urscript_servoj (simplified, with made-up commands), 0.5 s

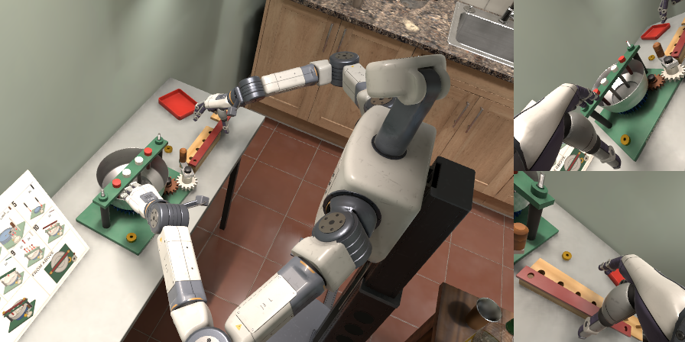R joints 58 60 -75 107 38 -58 58, 577 -277 130, 4 0 -100, 100 0 4, 96, tips 15 -11 123, 24 105 125, 6 106 125, -10 40 66, -21 39 60. L joints 49 62 -60 117 52 -42 24, 549 187 198, 21 -14 -97, -80 54 -26, 96, tips 15 12 123, 21 -104 125, 4 -105 126, -13 -105 121, -28 -102 104. Torso joints 765. Base. Camera 154 828 1227, 14 -66 -74, -91 -38 17
right: servoj([1.0181, 1.0398, -1.3150, 1.8653, 0.6642, -1.0042, 1.0190])
right: rq_move(0)
right: set_thumb([0.015, -0.011, 0.123])
right: set_index([0.024, 0.105, 0.125])
right: set_middle([0.006, 0.106, 0.125])
right: set_ring([-0.010, 0.040, 0.066])
right: set_little([-0.021, 0.039, 0.060])
left: servoj([0.8552, 1.0753, -1.0486, 2.0366, 0.9001, -0.7406, 0.4231])
left: rq_move(0)
left: set_thumb([0.015, 0.012, 0.123])
left: set_index([0.021, -0.104, 0.125])
left: set_middle([0.004, -0.105, 0.126])
left: set_ring([-0.013, -0.105, 0.121])
left: set_little([-0.028, -0.102, 0.104])
set_torso([0.765])
set_base([0.000, 0.000, 0.0000])

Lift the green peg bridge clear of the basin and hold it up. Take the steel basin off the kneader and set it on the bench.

right: servoj([1.0598, 0.8713, -1.2941, 1.9946, 0.6013, -1.2908, 1.1738])
right: rq_move(78)
right: set_thumb([0.015, 0.003, 0.125])
right: set_index([0.023, 0.087, 0.126])
right: set_middle([0.006, 0.084, 0.125])
right: set_ring([-0.010, 0.041, 0.065])
left: servoj([0.8177, 1.0212, -1.0487, 2.0136, 0.8170, -0.6890, 0.4457])
left: rq_move(90)
left: set_thumb([0.015, -0.005, 0.124])
left: set_index([0.021, -0.079, 0.125])
left: set_middle([0.004, -0.081, 0.126])
left: set_ring([-0.013, -0.079, 0.121])
left: set_little([-0.028, -0.078, 0.109])
